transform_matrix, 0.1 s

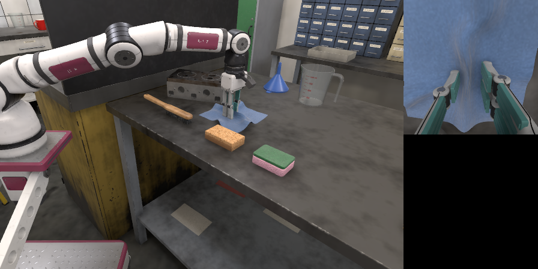R 453 -715 880, 1 -1 -100, -66 75 -1, 29. Camera -402 -585 1281, 86 -2 -50, -2 -100 1
matrix: -0.748 -0.664 0.009 0.453 -0.664 0.748 -0.006 -0.715 -0.002 -0.010 -1.000 0.880; gripper: 0.029

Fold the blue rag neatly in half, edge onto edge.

matrix: -0.748 -0.664 0.008 0.455 -0.664 0.748 -0.005 -0.716 -0.003 -0.009 -1.000 0.880; gripper: 0.019
